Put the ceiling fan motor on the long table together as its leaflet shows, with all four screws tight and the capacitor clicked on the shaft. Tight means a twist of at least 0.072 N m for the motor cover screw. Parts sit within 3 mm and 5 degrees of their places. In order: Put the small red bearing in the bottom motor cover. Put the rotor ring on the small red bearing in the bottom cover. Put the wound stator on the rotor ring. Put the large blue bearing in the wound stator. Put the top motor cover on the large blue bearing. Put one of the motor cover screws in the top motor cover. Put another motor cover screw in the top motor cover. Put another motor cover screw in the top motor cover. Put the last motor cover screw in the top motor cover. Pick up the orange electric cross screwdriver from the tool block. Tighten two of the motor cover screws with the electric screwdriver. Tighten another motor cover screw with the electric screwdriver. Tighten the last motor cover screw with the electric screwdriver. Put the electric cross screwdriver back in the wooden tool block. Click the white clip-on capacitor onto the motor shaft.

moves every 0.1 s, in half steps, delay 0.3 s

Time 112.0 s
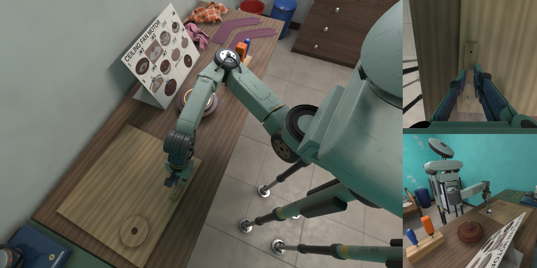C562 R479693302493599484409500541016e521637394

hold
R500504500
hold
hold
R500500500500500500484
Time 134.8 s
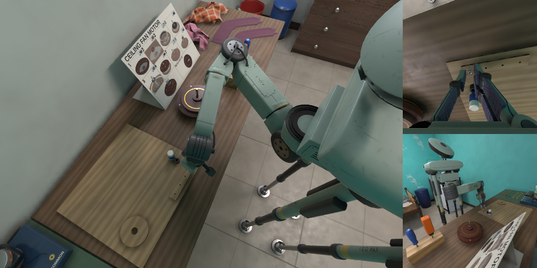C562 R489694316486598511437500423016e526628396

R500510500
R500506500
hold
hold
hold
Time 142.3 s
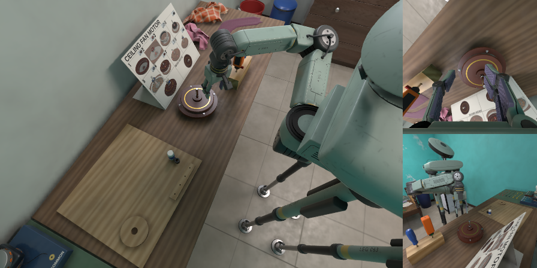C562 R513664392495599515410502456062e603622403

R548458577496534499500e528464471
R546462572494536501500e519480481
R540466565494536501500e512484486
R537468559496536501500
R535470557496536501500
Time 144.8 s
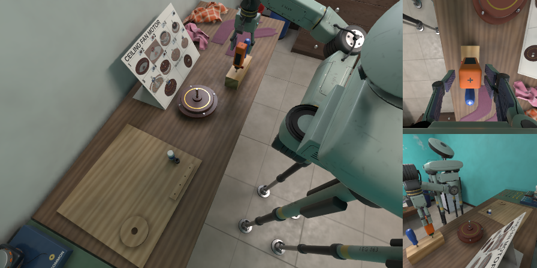C562 R543655440499600499411499546062e618616394

hold
hold
R500500500500500500460
R500500500500500500460
R500500500500500500460
R500500500500500500460
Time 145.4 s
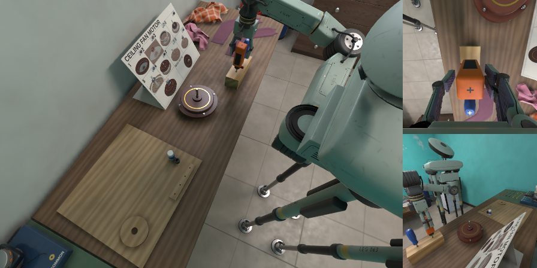C562 R543660440499600499411499546062e619619394

R500500500500500500460
R500500500500500500490
R500500500500500500490
R500500500500500500490
hold
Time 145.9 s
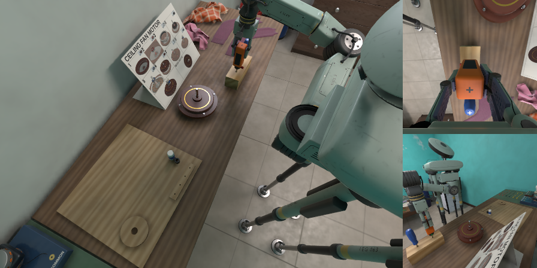C562 R543660440499600499411499546042e619619394

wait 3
R500470500
R500436500
R500412500
R497412496
R481424481e476470500
R461448459e473490510
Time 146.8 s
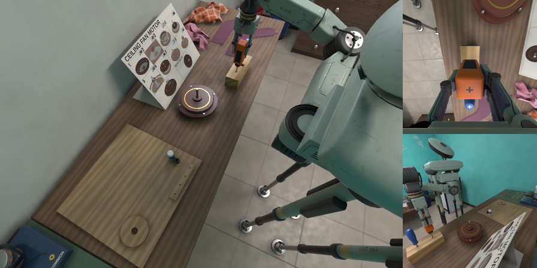C562 R543651440499600499411499546041e617614394

R442480440e472498514
R428504426500500498500
R425516423
R425516423
R430516426
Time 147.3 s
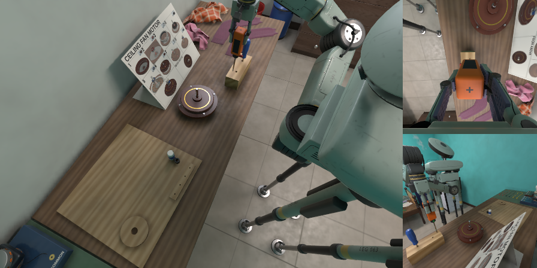C562 R536638432499600500411499546041e612610395

R440514437500498500500
R461520459
R483526482
R497520496
R500508500
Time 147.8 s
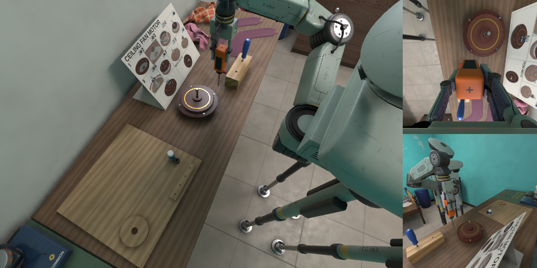C562 R517642413500600500411500546041e602608398

hold
hold
hold
hold
hold
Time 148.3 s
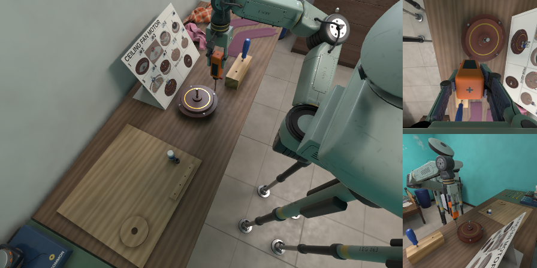C562 R515647410500600500411500546041e601609399

R497504494
R496508488
R496510490
R497506494
R500504498
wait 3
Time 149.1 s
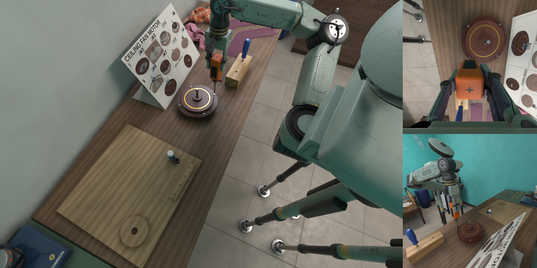C562 R514649409500600500411500546041e601610399

R500500500
R498506498
R498510498
R500512500
R500516500
hold
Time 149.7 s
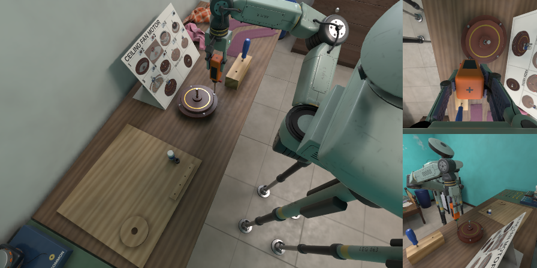C562 R514650408500600500411500546041e601610399

R498518502500502500500
hold
hold
R500518502
hold
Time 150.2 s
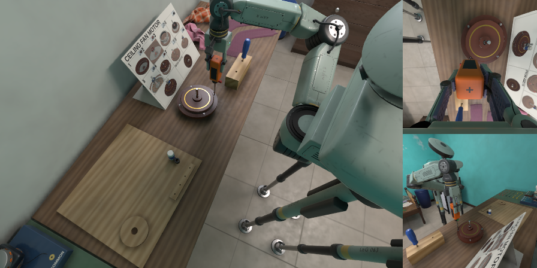C562 R514650408500600500411500546041e601610400

hold
hold
hold
hold
R500518502
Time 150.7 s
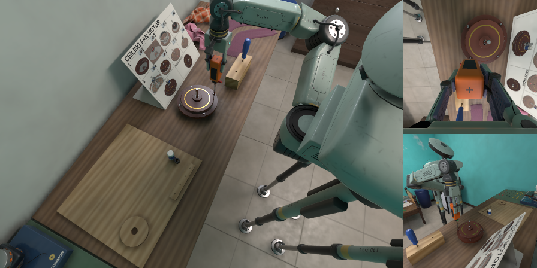C562 R514650408500600500411500546041e601611400

hold
R498518502
hold
hold
R500518502
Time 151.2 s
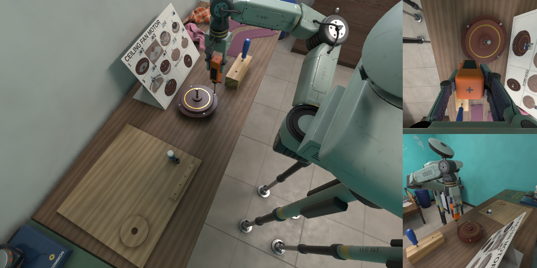C562 R514651408500600500411500546041e601611400

hold
R500518502
hold
R500520500500502500500
hold
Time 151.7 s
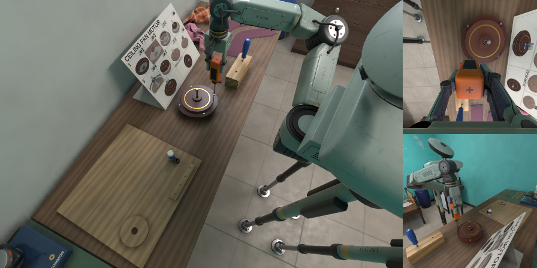C562 R514651408500600500411500546041e601611400

R500518502
hold
hold
R500516500
R500518500
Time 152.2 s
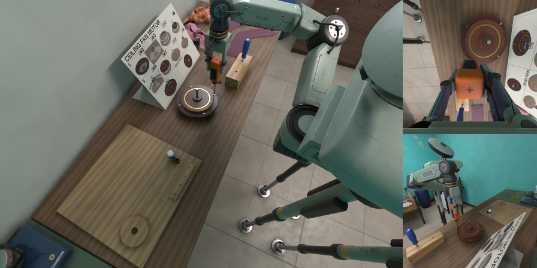C562 R514651408500600500412500547042e601611400

R498500502500500500500
hold
hold
hold
hold
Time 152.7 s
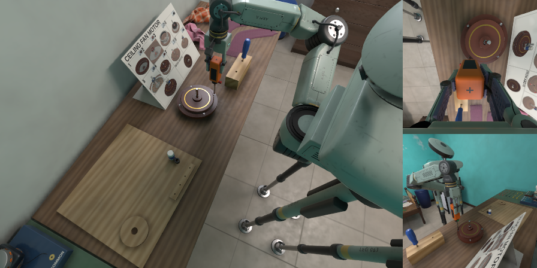C562 R514651408500600500411500545041e601611400

R500486500
R500470500
R498448500
R489430506
R461446520
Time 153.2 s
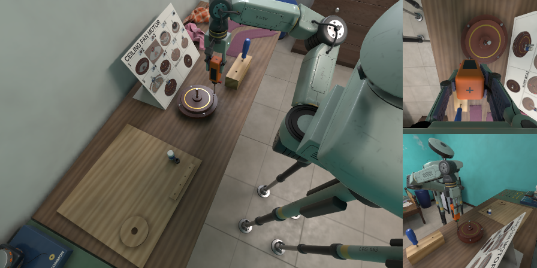C562 R514651409501600499411501545041e601611400

R427488538500502500500
R410504548
R412504546
R421504541
R435506536502502502500
